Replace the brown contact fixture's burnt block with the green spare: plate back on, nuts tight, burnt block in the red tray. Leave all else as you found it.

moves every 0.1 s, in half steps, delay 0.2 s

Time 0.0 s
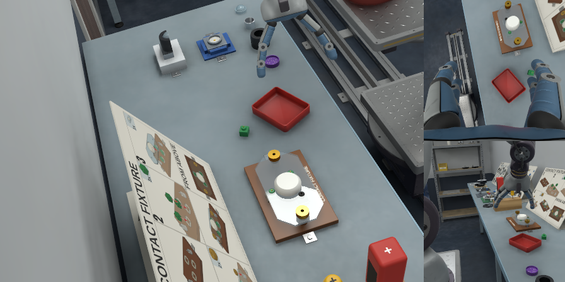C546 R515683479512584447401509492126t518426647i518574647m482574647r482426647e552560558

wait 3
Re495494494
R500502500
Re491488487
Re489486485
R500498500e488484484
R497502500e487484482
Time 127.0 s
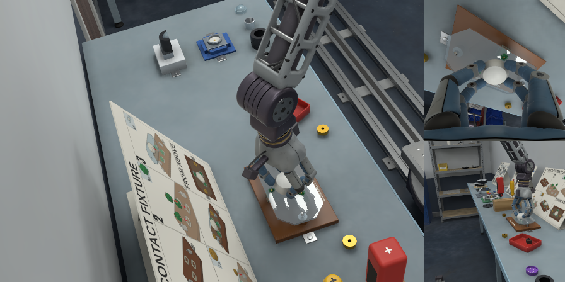C546 R504714425508599509427499569032t519477646i518525646m482525645r482476645e548579457

R499508498
R498504497
R500504497
R503504498
R503504500
R502504503
R500504503
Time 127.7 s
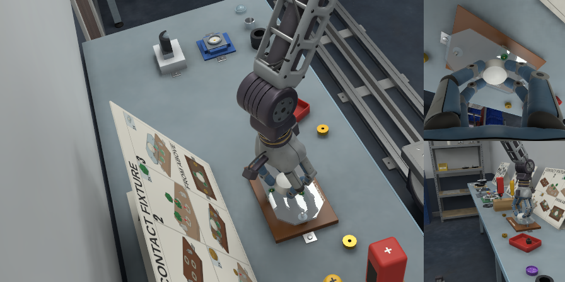C546 R504714425508599509427499569032t519477646i518526646m482525646r482476645e548579457

R497504502500500500500
R496504498
R499504496
R502504496
R503504498
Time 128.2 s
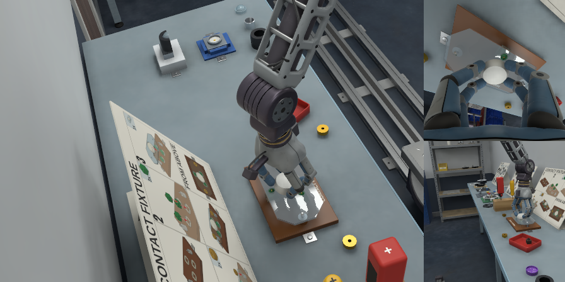C546 R504715426508599509427500569032t519477646i518526646m482525646r482476645e548579457

R502506499
R500508500
hold
R500508500
hold
hold
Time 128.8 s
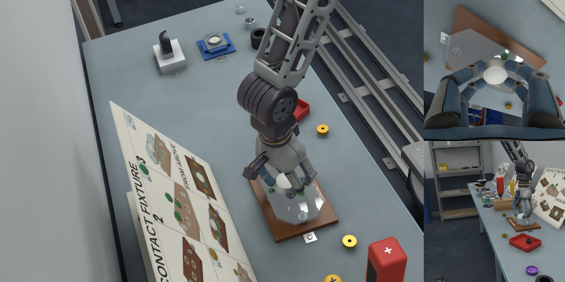C546 R504715425508599508427500569032t519478645i518526646m482526646r482477645e548579457

R502506499
R503504498
R500504497
R498504497
R497504500
R497504502
R500504503
R502504503
R504504499
R505506496
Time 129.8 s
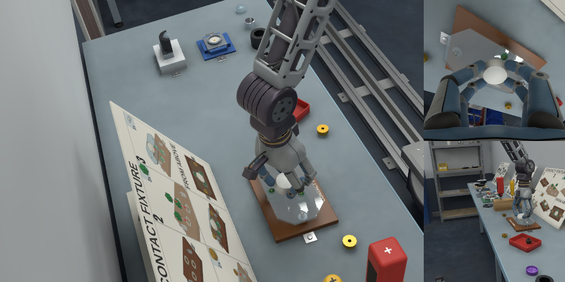C546 R504715426508599508427500569032t519478645i518526646m482526646r482477645e548579457

R499502496
R495502496
R496502498
R500502500
hold
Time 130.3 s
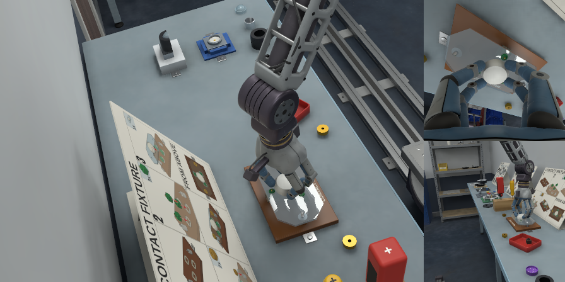C546 R504716425507599510427499569032t519477646i518526646m482526646r482477645e548580456

R500502500
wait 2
Rt500511497i500483495m500484495r500515495
R500500500t500501500i500499500m500499500r500501500
Rt500499500i500501500m500501500r500499500
hold
Rt500500499m500501500r500499500
Rt500499500i500501500m500501500r500498500
Rt500495500i500504500m500505500r500494500
Rt499493500i500505500m500506500r500492501
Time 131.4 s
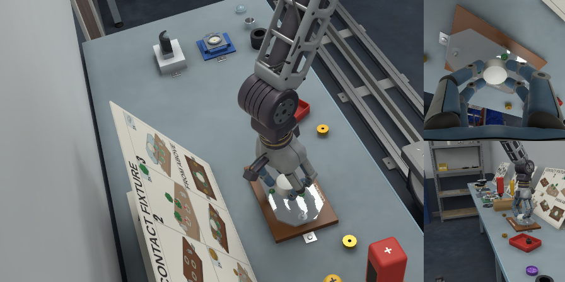C546 R504715425507599509427499569037t520475646i518528646m482527646r482475645e548580457

Rt499494500m500507500r500494501
Ri500503500m500502500r500498501
Rt500499501m500499501
hold
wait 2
R500492500497500500500i500499500
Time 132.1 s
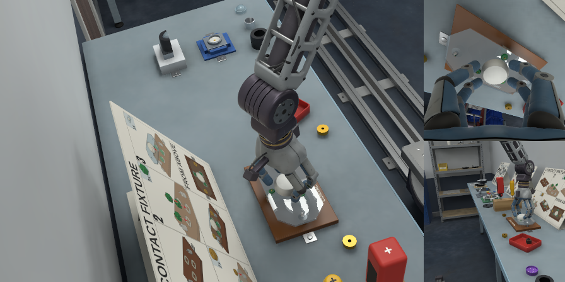C546 R504715425507599509427499569049t519468647i518533646m482532647r482468646e548580457

R502482499495496496500t500502500m500498500r500501500
R509470489493476497500t500506500i500495500m500494500r500505500
R520468473493450497500t500509500i500492500m500491500r500508500
R532476459492422499500t500510500i500490500m500489500r500511500
R538490453492404499500t500506500i500489500m500494500r500506500
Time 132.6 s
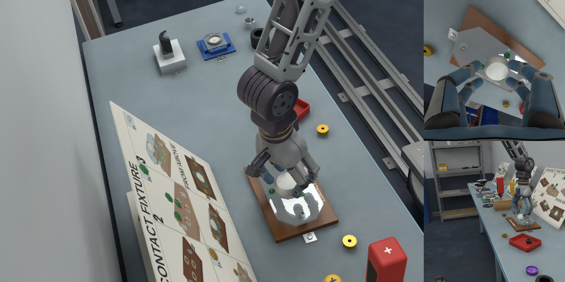C546 R506710423508599506416503554040t519473647i518529646m482527647r482472646e550575457

R543498450492398499500t500505500i500496500m500494500r500505500
R543500447492396499500i500496500r500504500
R541500448493396500500t500504499i500496499m500495498r500504499
R541500448493396500500t500510496i500486495m500485494r500514495
R541500448493396500500t499500500i500499500m500501500r500501500
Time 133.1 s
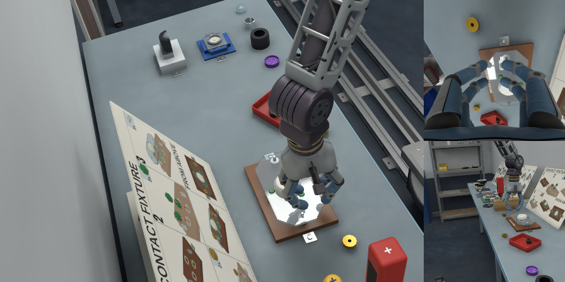C546 R517709410504600504407505465022t519482647i518520646m482518647r482481646e558572449

R541500448493396500500t500497501i500502502m500504502
R541506448494396502500t500495502
R538516450494404502500i500502501r500497501
R525530467496434501500
R511540485498468501500
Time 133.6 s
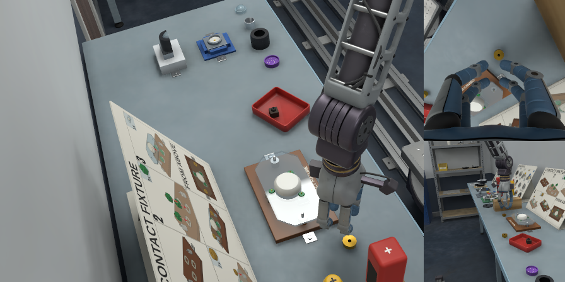C546 R528710397500600501466501406019t519482646i518518647m482517647r482483646e564572443

R505536496500490500500
R502522499
hold
hold
hold
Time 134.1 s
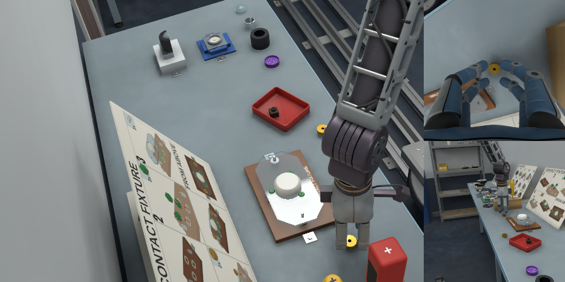C546 R530718394500600500488500401020t519482647i518518647m482518647r482482646e566579439

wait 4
R500510500t500501500i500498500m500498500r500501500
R500518500t500505499i500493498m500492498r500507498
R498524501t500501500i500498500m500498500r500501500
R500526500t500505499i500494498m500493498r500506498
R500522500t500500501i500501501m500501501r500499501
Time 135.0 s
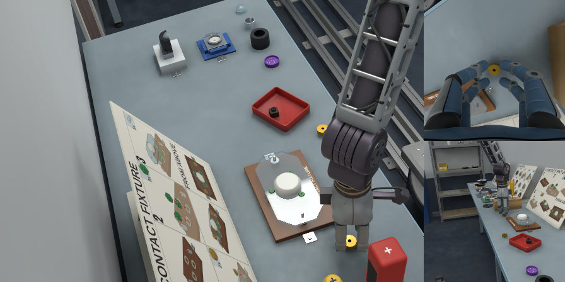C546 R530719394500600500488500401016t519484646i518516646m482515646r482484646e565580438

R500512500t500504501i500498501m500497501r500502501
R500506500t500504500i500498501m500497501r500502501
Rt500505500i500496501r500504501
Rt500505500i500495500m500495500r500504500
Rt500505500i500495500m500495500r500505500
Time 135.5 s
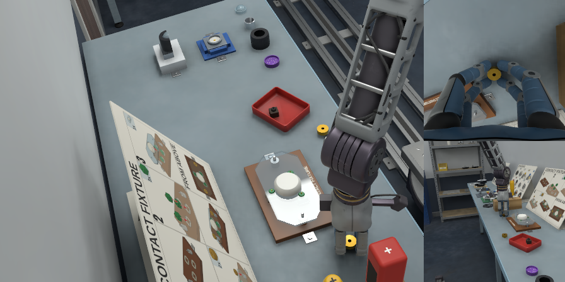C546 R530724394500600500488500401008t519488647i518512647m482511647r482487646e565584438

Rt500505500i500494500m500495500r500505500
Rr500505500
Rt500505498i500494497m500493497r500505498
Rt500509496i500489494m500488494r500510495
Rt500512494i500484492m500484492r500515492
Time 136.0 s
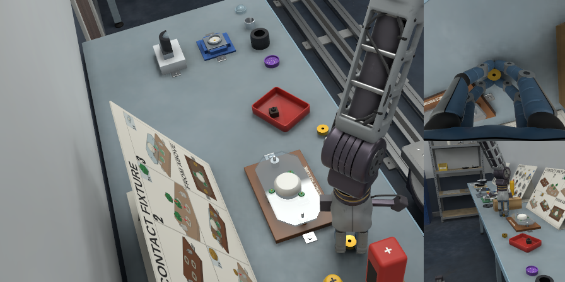C546 R530724394500600500488500401000t519494648i518507648m482507648r482492647e565584438

Rt500513494i500481491m500481491r500517492
R500498500r500517492
R500490500i500484492
R500480500t499509496i500487494m500486493r500514494
R500462500t499507496i500489495m500487494r500513494
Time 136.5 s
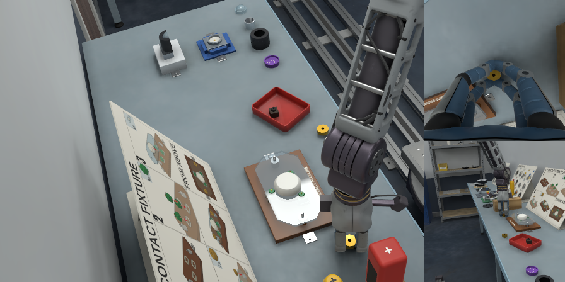C546 R530724394500600500488500401000t519497646i518504646m482504647r482493646e565584438

R497446502500492500500i500490495m500488494r500512494
R487442509500462500500
R477448516500428500500t499509495i500486493m500485492r500515493
R471468521500406500500t499511495i500484492m500483491r500517492
R468486523500396500500
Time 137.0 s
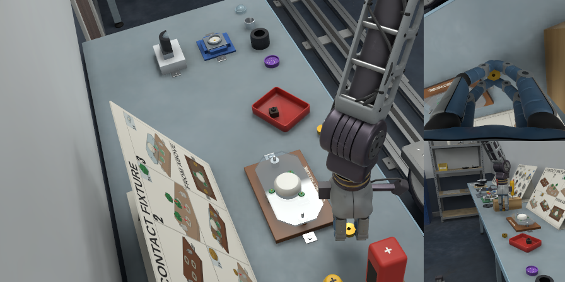C546 R528712395500600500507500400000t519496646i518504646m482504647r482493647e565573441

R465498523500390500500
R468498523500388500500t500510495i500485493m500485492r500515493
R466500525500390500500t500509496i500487494m500486493r500514494
R466500525500390500500
R466500525501390502500t499508496i500488494m500487494r500513494
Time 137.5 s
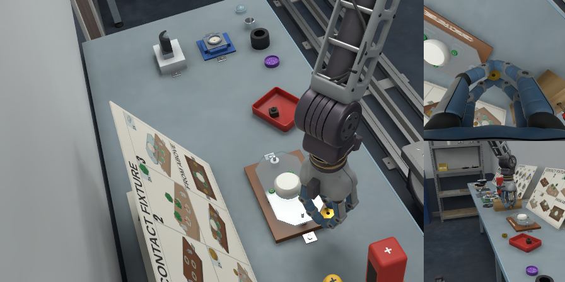C546 R520709400500600500581500442000t519497646i518504646m482504647r482493646e561573445

R468502523501392502500t499507496i500489494m500488494r500512494
R472512520500408500500i500490495r500512495
R477520516500430500500t500509496i500488494m500487494r500514494
R487518509500460500500t500511495i500485492m500484492r500517492
R496512501r500516492
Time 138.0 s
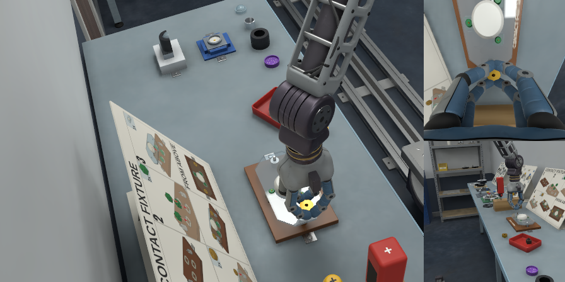C546 R511710406500600500594500533000t519496646i518504646m482504647r482493647e556575449

Rt499508496i500488494m500486493r500514494
Rm500487493r500513494
hold
Rt500509496i500487494m500486493r500514493
Rt500510495i500486493m500485492r500515492
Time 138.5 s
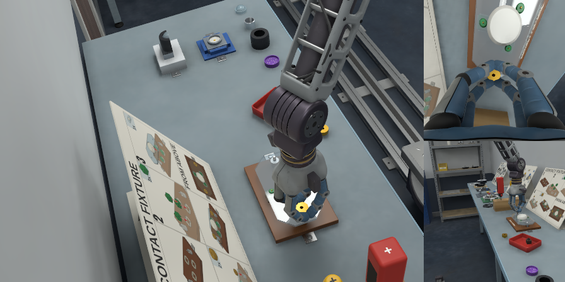C546 R510713407500600500587500549000t519496646i518504646m482505647r482493647e555577449

R500500500500498500500
Ri500487494m500486493r500514494
Ri500486493m500485492r500515493
hold
Ri500486493
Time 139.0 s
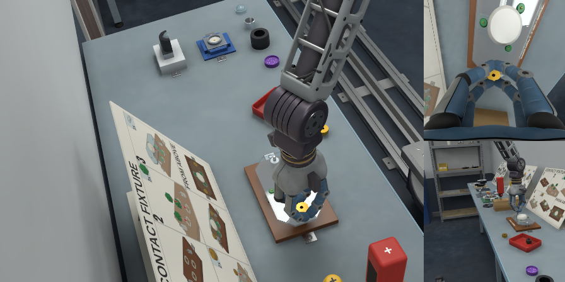C546 R510713407500600500587500550000t519497646i518504646m482504647r482493647e555577449

hold
R501502502
R501506502
R501508502
R500508500
R500506500
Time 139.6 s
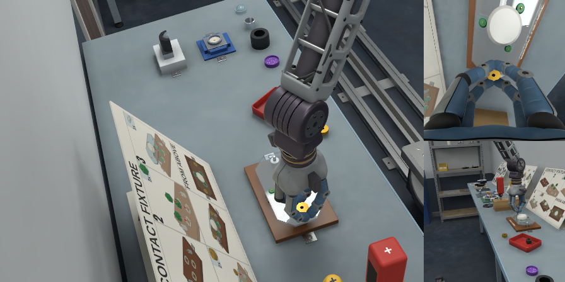C546 R510713408500600500587500550000t519497646i518504646m482504647r482493647e555578449

R500506500
Rm500484492
R500502500500508500500t499507497i500490495m500489495r500511495
R500502500500550500500t499508496i500488494m500487494r500513494
R500502500500596500500t499509495i500486493m500486493r500514493
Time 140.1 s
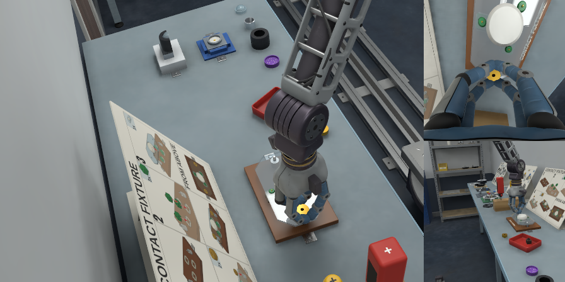C546 R510715408500600500587500550000t519497646i518504646m482504647r482493647e555579449

R500502500500618500500t500510495i500485493m500485493r500515493
R501502502500620500500t500512494i500484492m500485492r500514493
R500502503500620500500i500482491m500484492r500515493
R500500503500622500500i500483491r500514493
R501502502502622499500m500484491
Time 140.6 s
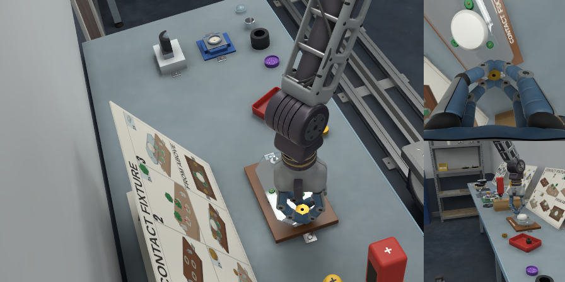C546 R510715407500600500596500472000t519495647i518506647m482503646r482496645e555579449

R501502502502622499500t499511495i500484492m500485492r500513494
R501502502500622500500
R501500502500622500500i500483492m500484492
R501500502500620500500i500484492
R500502500500620500500m500485492r500512494
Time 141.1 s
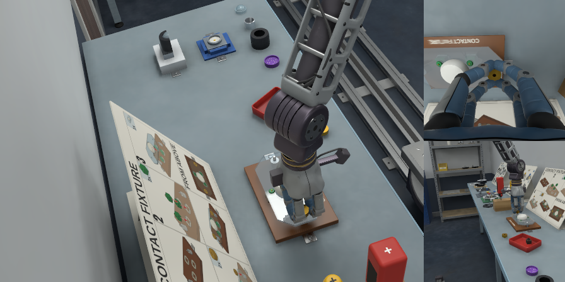C546 R510715407499600500506500400000t519495647i518506647m482504647r482497646e555579449

R500502500500622500500i500485492r500511494
R500500500500622500500i500485493m500485493
R500500500500622500500i500484492m500485492r500512494
R500500500500622500500m500484492r500513494
R500500500500622500500
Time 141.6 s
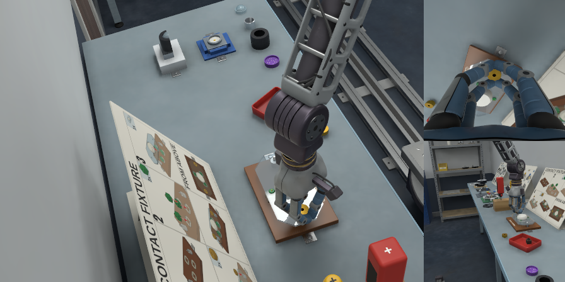C546 R510715407499600500419500442000t519495647i518506647m482504647r482496645e555579449

R500500500500620500500
R500500500500620500500m500485492r500512494
R500500500500622500500
R500500500500622500500i500485493
R500500500500622500500
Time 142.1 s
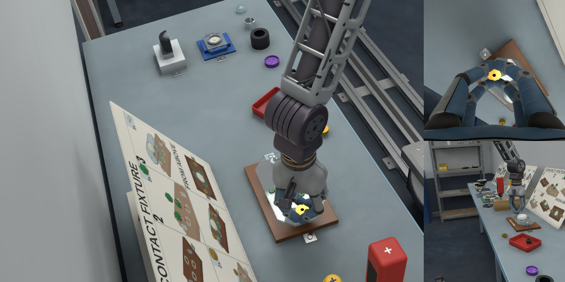C546 R510715407500600500418500557000t519495647i518506647m482504647r482496646e554579449

R500500500500622500500i500484492
R500500500500620500500
R500500500500620500500
R500500500500614500500
R500500500500574500500t500506496i500490494m500491495r500507496
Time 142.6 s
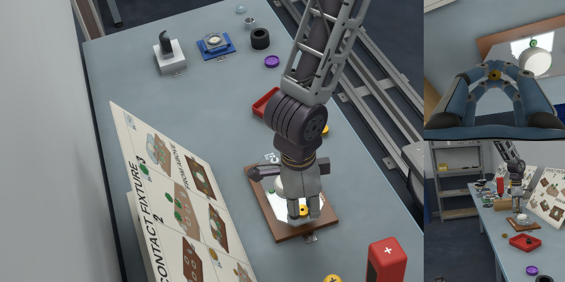C546 R510715408500600500516500599000t519495647i518506647m482504646r482496646e554579449

R500500500500530500500t500497498i500501498m500502498r500497499
Rt500491500i500508500m500510500r500490501
Rt499491501i500509501m500511501r500488502
Ri500509501m500511502r500488502
Ri500504500m500505501r500494501
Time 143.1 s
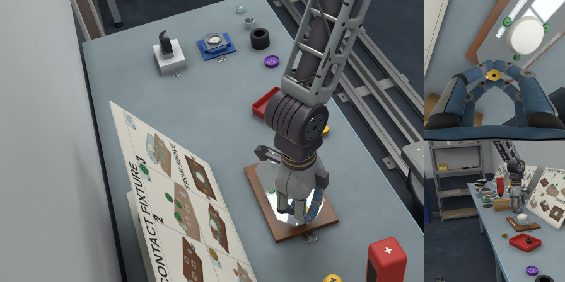C546 R510715407500600499557500582000t519491646i518507645m482506645r482494645e554579449

R500500500502492499500m500501500r500499500
R500500500500450500500
R500500500500404500500
R500500500500384500500
R500500500500380500500
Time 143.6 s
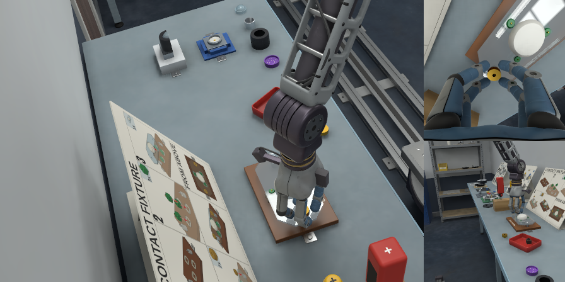C546 R510715408500600500535500594014t518485647i518515646m482515647r482484647e554579449

R500500500498378501500
R500500500498378501500
R500500500500378500500
R500500500500378500500
R500500500500378500500
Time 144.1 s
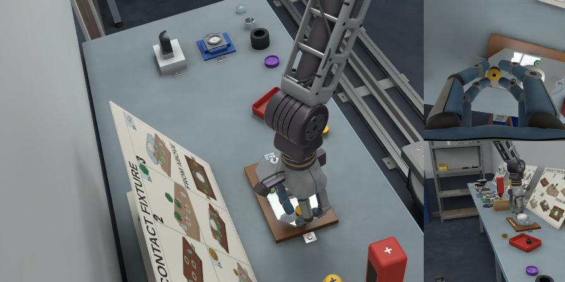C546 R510715408500600500440500580014t518485647i518515646m482515647r482484647e554579449

R500500500500380500500
R500500500500380500500
R500500500500378500500
R500500500500378500500
R500500500500378500500
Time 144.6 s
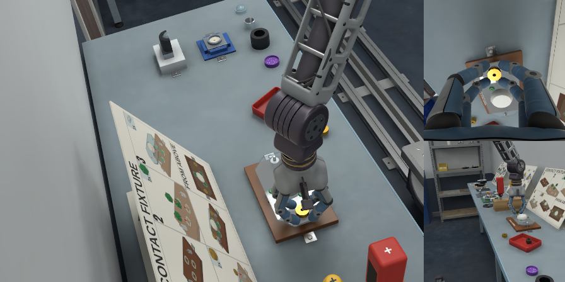C546 R510715407500600500402500481014t518485647i518515646m482515647r482484647e555579449

R500500500500378500500
R500500500500378500500
R500500500500380500500
R500500500500380500500
R500500500500378500500
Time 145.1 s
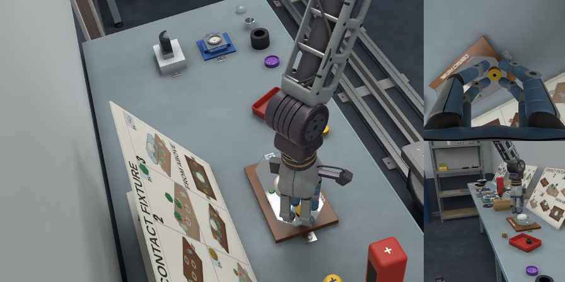C546 R510715407500600500476500403014t518485647i518515646m482515647r482484647e555579449

R500500500500378500500
R500500500500378500500
R500500500500378500500t500503499i500499500m500498500r500502500
R500500500500378500500t500506499i500496500m500495500r500505500
R500500500500380500500r500505500
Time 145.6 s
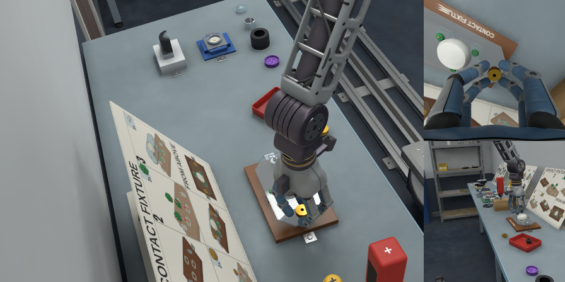C546 R510715407500600500577500436014t518485647i518515646m482515647r482484647e554579449

R500500500500380500500t500505500i500496500m500495500r500505500
R500500500500386500500t500504500i500496500m500495500r500505500
R500500500500428500500t500504500i500496500m500495500r500505500
R500500500500474500500t500504500i500496500m500495500r500503500
Ri500495500r500500499
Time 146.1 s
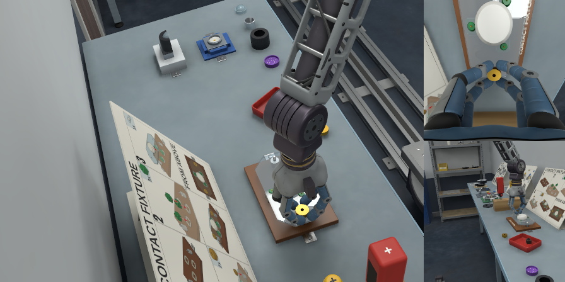C546 R510715408500600500589500546001t518493646i518510646m482508647r482491647e554579449

Rt500501499i500498499m500497498r500504498
R500500500500508500500t500505498i500492497m500491496r500510496
R500500500500550500500t500509496i500488494m500487494r500515494
R500500500500594500500t500510495i500487493m500485493r500516493
R500500500500616500500i500487494
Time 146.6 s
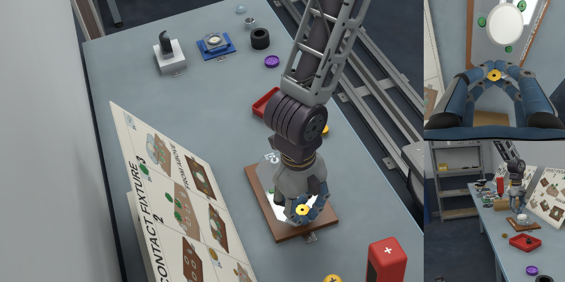C546 R510715408500600500588500548000t518494647i518507647m482506647r482493647e554579449

R500500500500622500500
R500500500500622500500t500509496
R500500500500622500500
R500498500502622499500
R500498500502620499500
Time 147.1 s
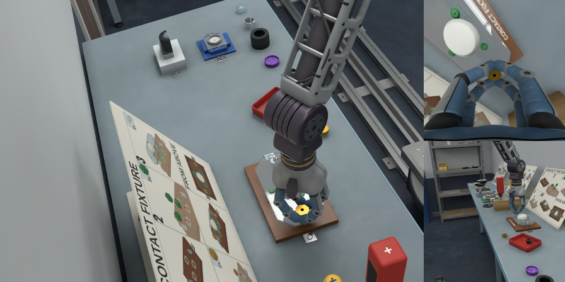C546 R510715407500600500587500452000t519495646i518506646m482506647r482494646e554579449

R500500500500620500500
R500500500500622500500
R500500500500622500500
R500500500500622500500
R500498500500622500500
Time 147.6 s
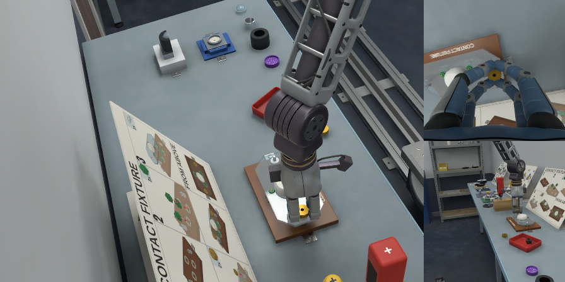C546 R510715407500600500495500400000t519495646i518506646m482506647r482494646e554579449

R500500500502622499500
R500500500502620499500
R500500500500620500500
R500498500500622500500
R500500500500622500500
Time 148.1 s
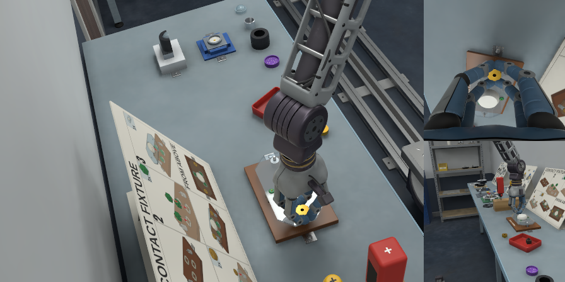C546 R510715407500600500408501461000t519495646i518506646m482506647r482494646e554580449

R500500500501622502500
R500498500501622502500
R500500500500622500500
R500500500500620500500
R500500500500620500500
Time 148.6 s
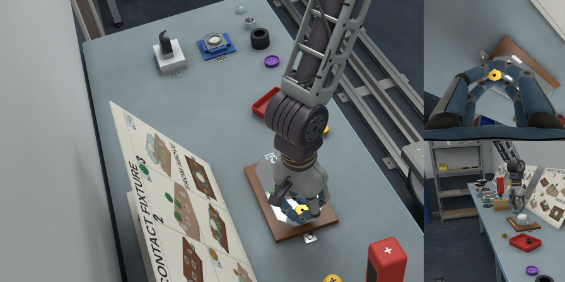C546 R510715407500600500433500574000t519495646i518506646m482506647r482494646e554579449

R500498500500622500500
R500498500500622500500
R500500500500614500500i500488494m500486493r500514494
R500500500500572500500t500504497i500493496m500491496r500508496
R500500500502528499500t500496499i500502499m500501499r500498499
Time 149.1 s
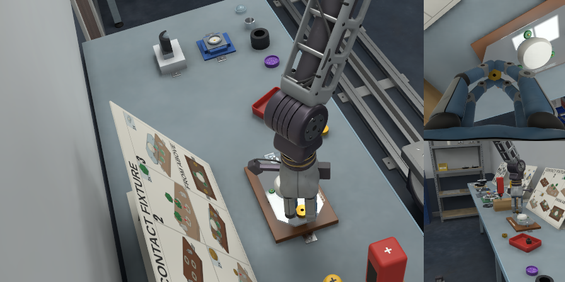C546 R510715407500600500527500596000t519495646i518506646m482506647r482494646e554579449

Rt500491500i500508500m500508500r500491500
R500498500500502500500t500491501i500508501m500509500
Ri500508502r500493501
Ri500503500
R500502500500490500500i500501500
